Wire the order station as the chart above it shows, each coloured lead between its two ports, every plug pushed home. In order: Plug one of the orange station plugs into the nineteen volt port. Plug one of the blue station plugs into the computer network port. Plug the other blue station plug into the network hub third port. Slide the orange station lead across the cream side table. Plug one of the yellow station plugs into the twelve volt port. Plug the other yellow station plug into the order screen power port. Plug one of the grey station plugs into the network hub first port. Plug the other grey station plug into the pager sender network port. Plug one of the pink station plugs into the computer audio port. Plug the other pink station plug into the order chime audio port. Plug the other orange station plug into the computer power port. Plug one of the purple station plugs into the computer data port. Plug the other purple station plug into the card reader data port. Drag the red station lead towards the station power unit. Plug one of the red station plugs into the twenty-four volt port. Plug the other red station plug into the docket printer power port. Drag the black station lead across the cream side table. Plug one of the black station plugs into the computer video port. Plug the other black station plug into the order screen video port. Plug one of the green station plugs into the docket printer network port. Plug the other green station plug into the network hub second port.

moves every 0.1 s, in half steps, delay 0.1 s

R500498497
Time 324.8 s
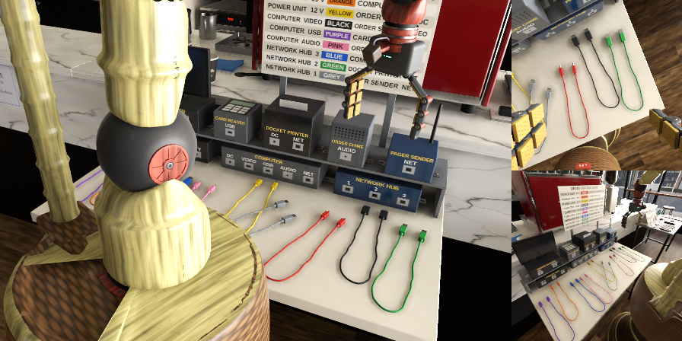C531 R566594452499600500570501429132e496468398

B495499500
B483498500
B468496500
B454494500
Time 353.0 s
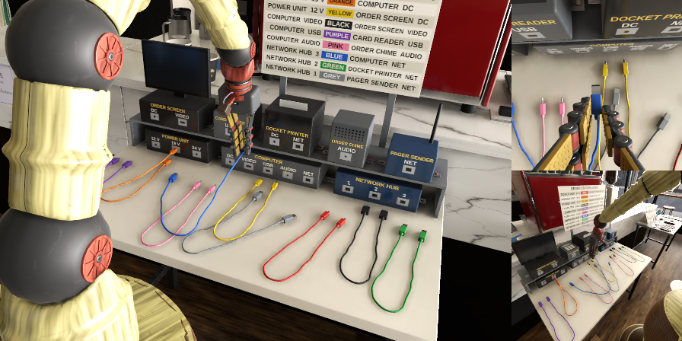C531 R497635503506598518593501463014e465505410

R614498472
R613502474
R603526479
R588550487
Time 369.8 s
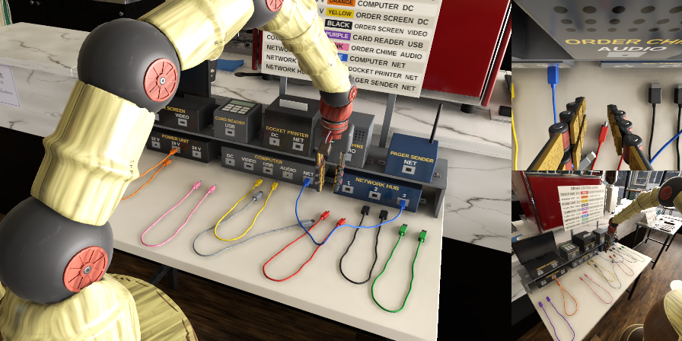C531 R549654494505599514594500466030e495525414

R387498524495496503500
R387498524
R388494522497496503500
R388496522496496502500
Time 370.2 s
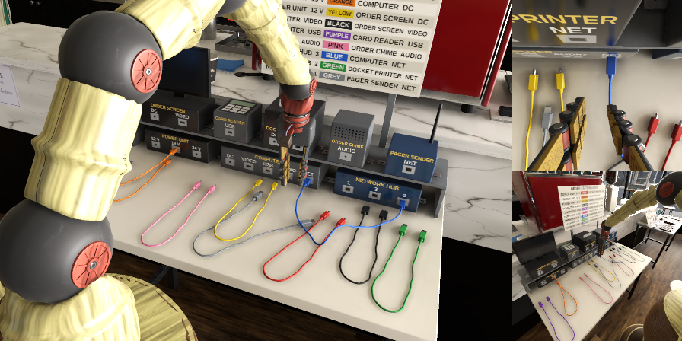C531 R526655500504599511595500468030e484521418

R387496524495496503500
R387498524
R390496523497498503500
R388496522496496502500
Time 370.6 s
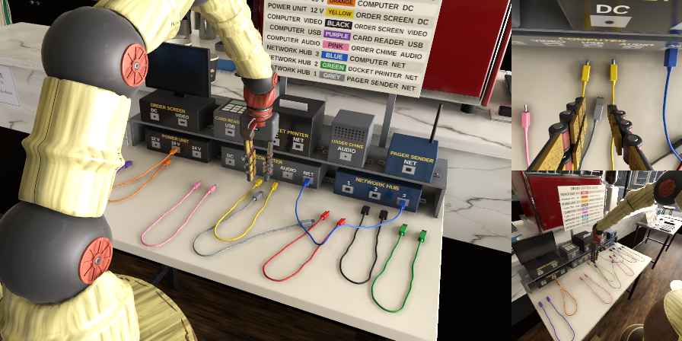C531 R503655505503600508595500470030e473520422

R387496524495496503500
R387496524
R389496525497498503500
R388496522497496503500
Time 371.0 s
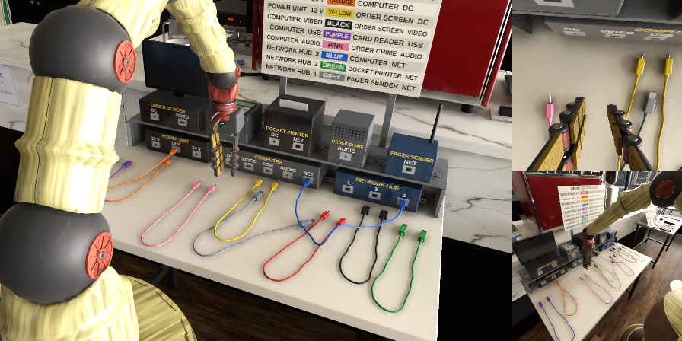C531 R480655510502600505596499472030e462520425

R388496522496496502500
R387496524497498503500
R387496524497498503500
R389496525497498503500
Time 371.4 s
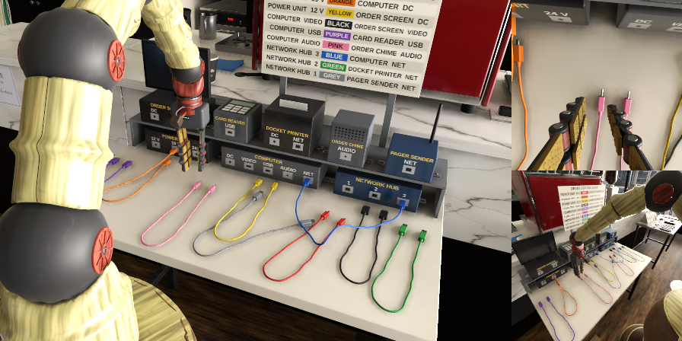C531 R457655516501600502596500474030e451521429

R390498523497498503500
R396500523499498502500
R408504517499498502500
R434508513
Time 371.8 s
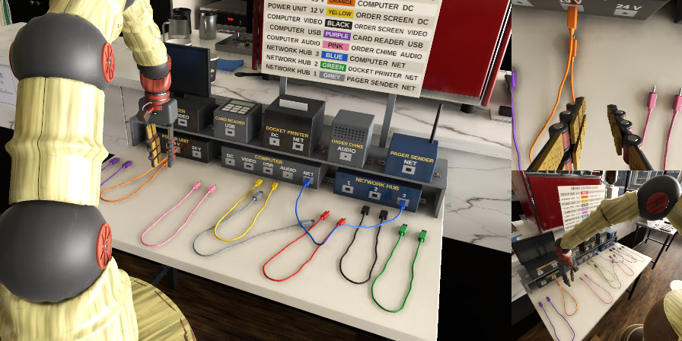C531 R435655521501600500597499475030e440525433

R462514505
R484508500
Re496508517
hold
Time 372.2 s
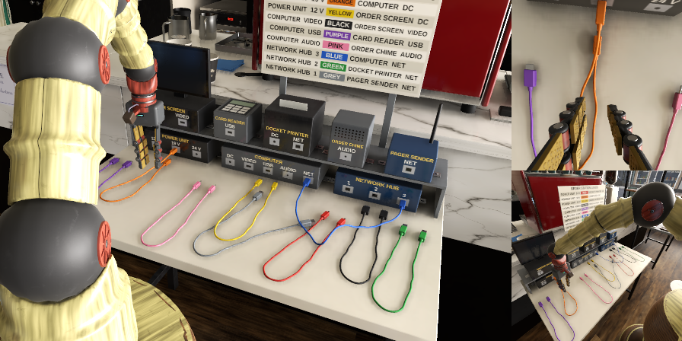C531 R428658523500600499597500475030e435529435

hold
R500498497500500500484
hold
hold
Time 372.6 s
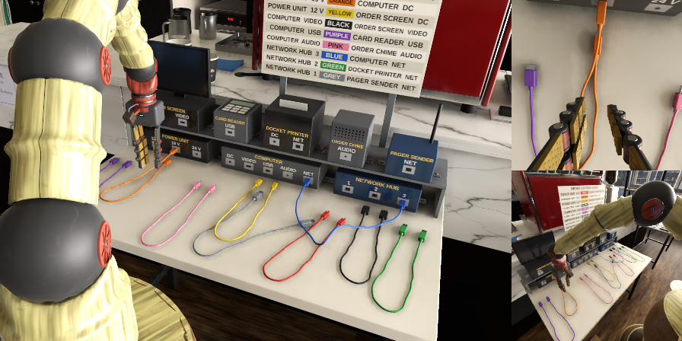C531 R428658522500600499597500475030e435528436

hold
hold
hold
R500498497
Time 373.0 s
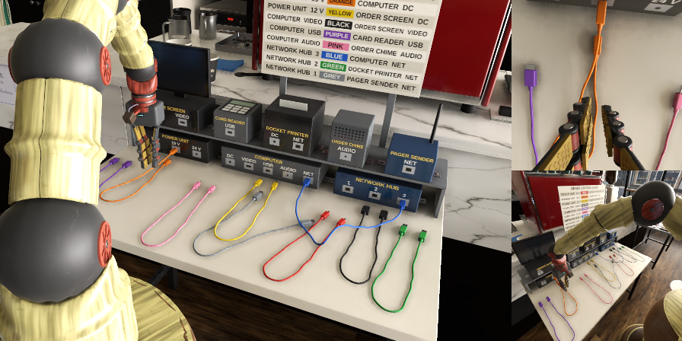C531 R428658522500600499597500475014e435528436

R500510497500498500500
R498526499500496500500
R497542497500494500500
R497546497
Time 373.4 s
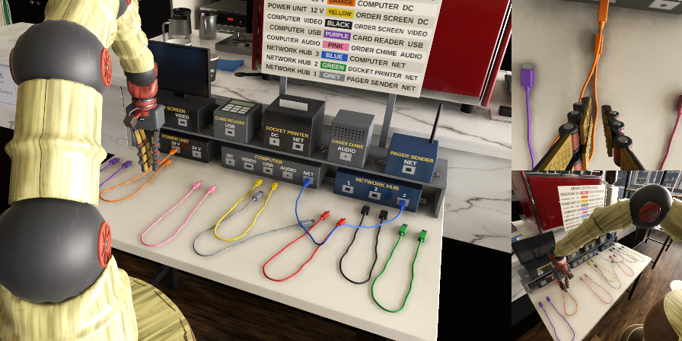C531 R427662523500600499597500477014e435530437

R498536496502498501500
R501522496502498501500
R501506498
hold
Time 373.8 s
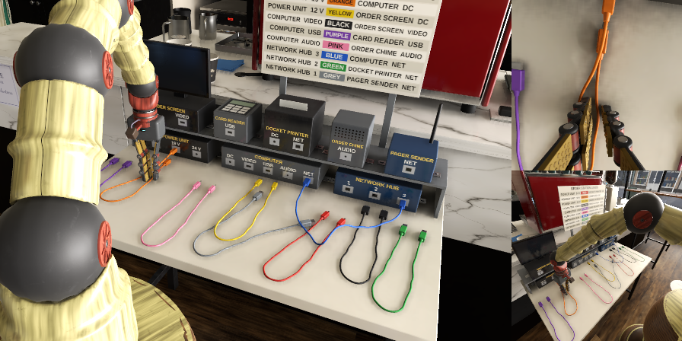C531 R427669523499600499598500479014e435534439

R501500496500500500493
R501500496500500500493
R501500496500500500493
hold
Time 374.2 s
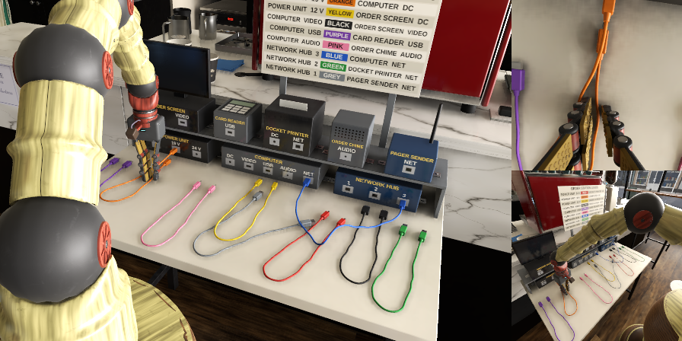C531 R427669523499600500598501479012e435534439

R500498497500500500490
hold
hold
hold
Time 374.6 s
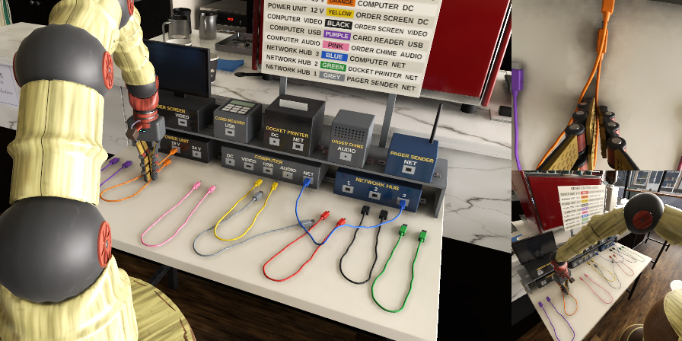C531 R427669523500600500598500479003e435535439

hold
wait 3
R515490494500502500500
R533482491
R555468491500504500500
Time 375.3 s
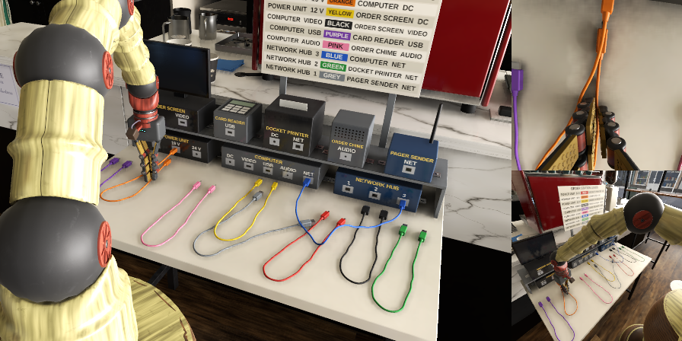C531 R428669522500600499598500479003e435534439

R563456495500504500500
R558444512500506500500
R548436527500506500500
R539432537498506499500
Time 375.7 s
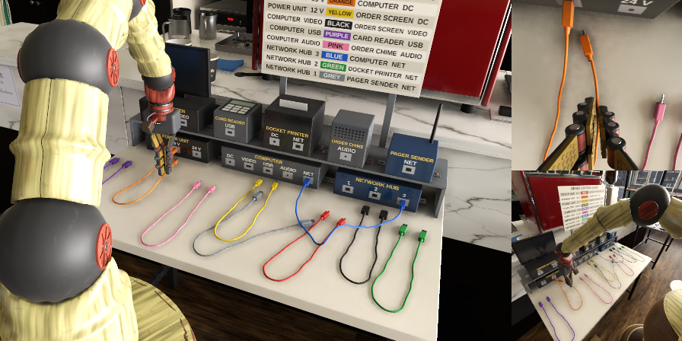C531 R440661522499600500597501476003e441529437

R536434538498506499500
R530440533501508498500
R526450522
R513472497500504500500
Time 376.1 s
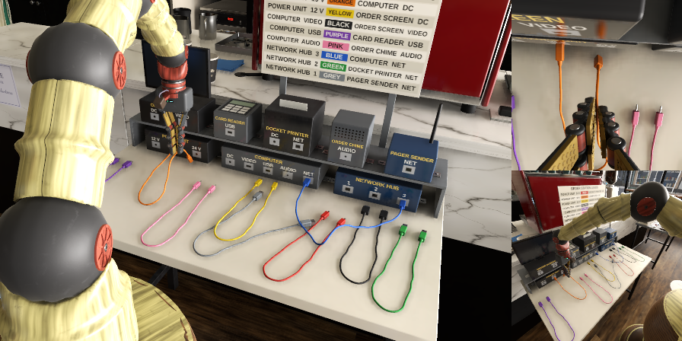C531 R447649530499600499596501471003e445528437

R498492475500504500500
R483516452500506500500
R474530440501506498500
R474546437500506500500
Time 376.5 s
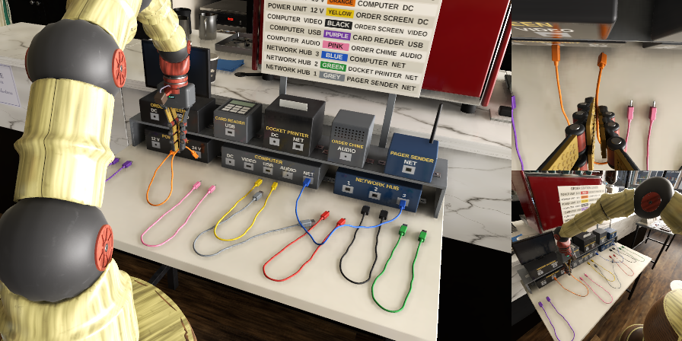C531 R448647527499600500595501468003e445525435

R478558445500506500500
R483564455499506502500
R487566463
R490552471500504500500
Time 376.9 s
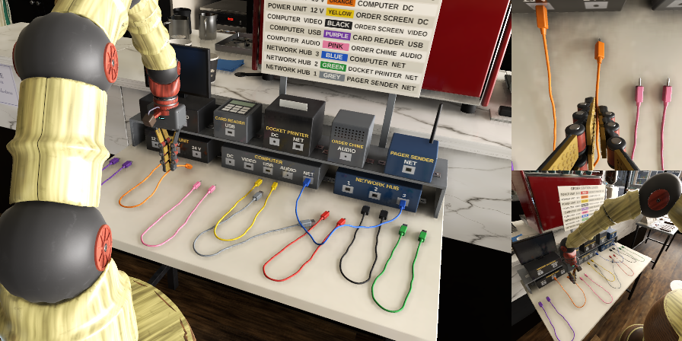C531 R443659516500600500593500464003e443524433

R492534481
R496512489
hold
hold
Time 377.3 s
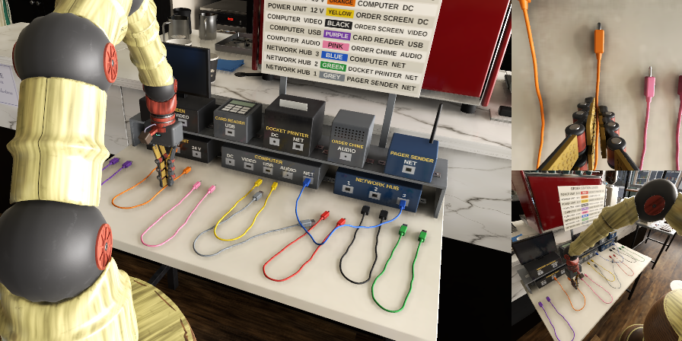C531 R441667512500600499593500462003e442527434

hold
hold
R500496497500500500513
hold
hold
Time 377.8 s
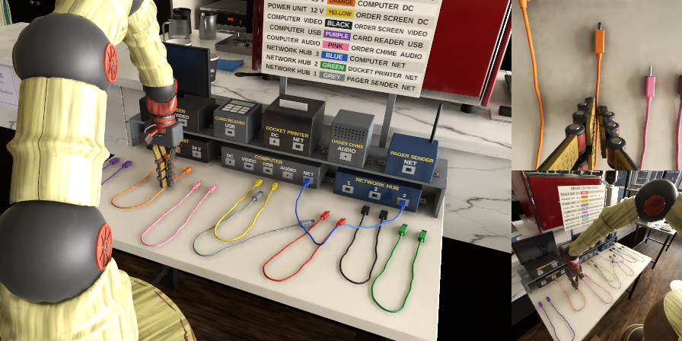C531 R441667512500600499593500462003e442527434

hold
hold
hold
R500494497
R499478494
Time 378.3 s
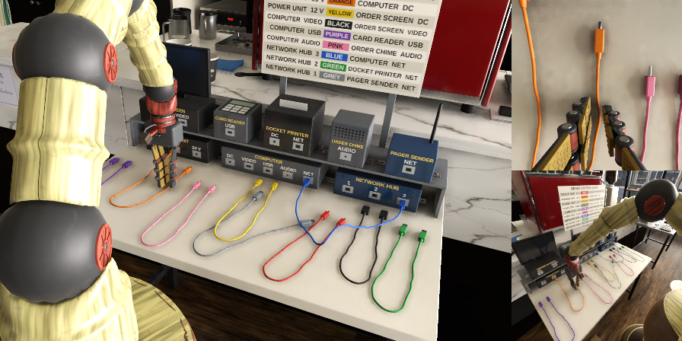C531 R441667512500600499593500462016e442527434

R503458490
R520438488503500500500
R544432487503500500520
R576446490504498498500
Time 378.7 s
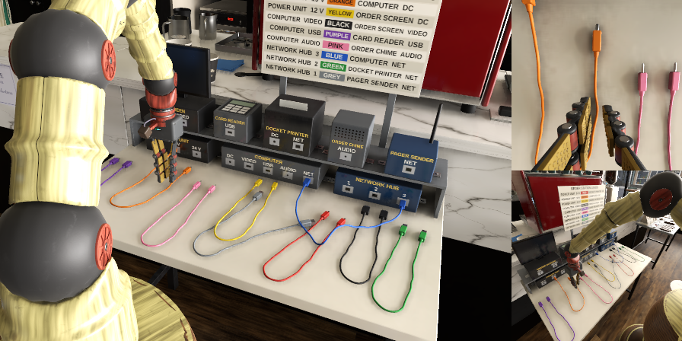C531 R443661511500600500593500462016e443522430

R598468495505498497500
R609488497507498498500
R612494499508498496500
R612496499508498496500
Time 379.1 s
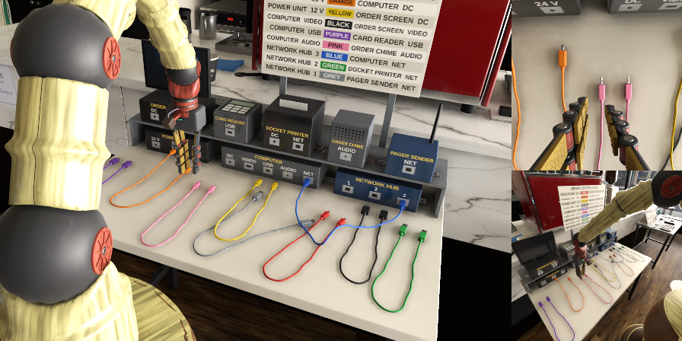C531 R461654510501600504593501464027e451517426

R612496499509498495500
R612496499509498495500
R613496498509496495500
R612496499509496495500
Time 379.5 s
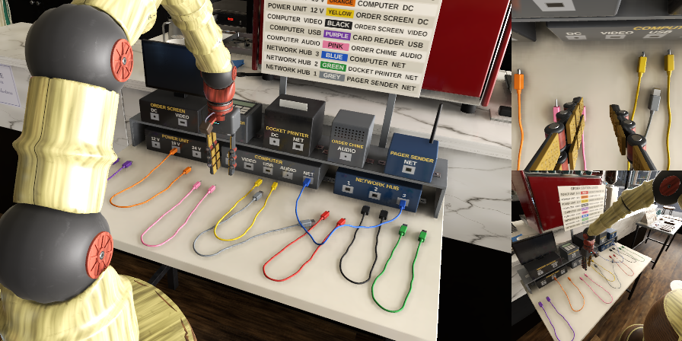C531 R484654510503599510594501465036e462518424

R612496499508498496500
R604498500508500496500
R592502498505500497500
R565510497503498497500
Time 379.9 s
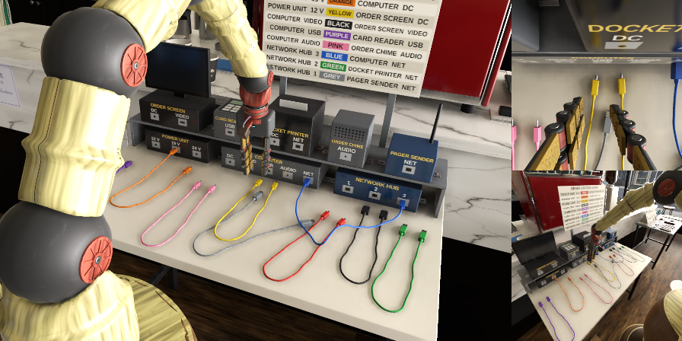C531 R506654511504599516594501467036e473520422

R538512498503498497500
R514510499
Re507504511
R500494497
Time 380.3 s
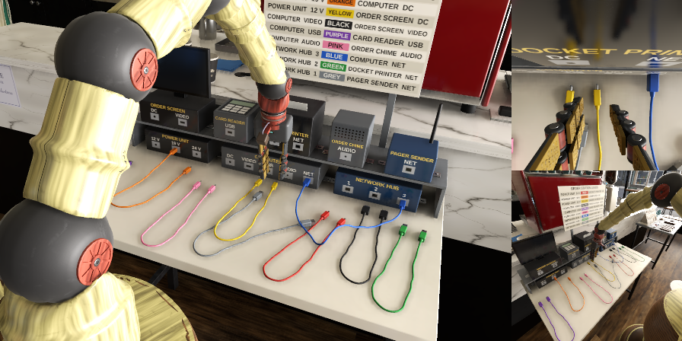C531 R516657511505598517595501468036e478523423

hold
R500498497500500500482
R502510501
R503526503
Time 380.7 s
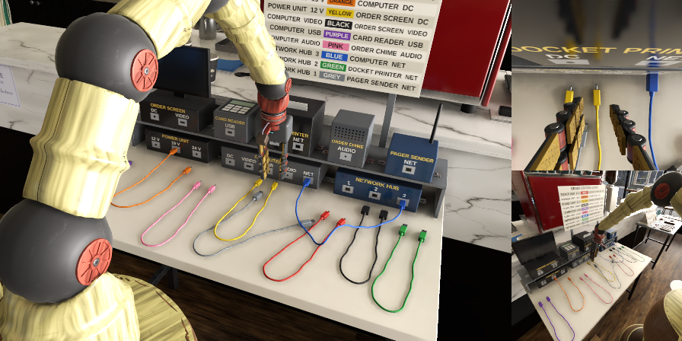C531 R516657511506598517595500468036e478522423

R502542501
R502544501
R500534500
R501520498
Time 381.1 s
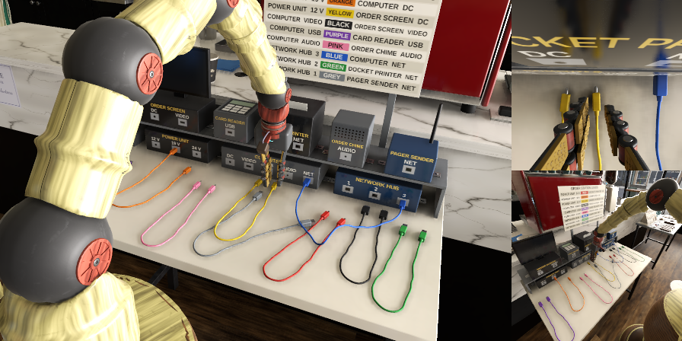C531 R516663511505598517595500468022e479527426

R500506497
hold
hold
R500498497500500500482
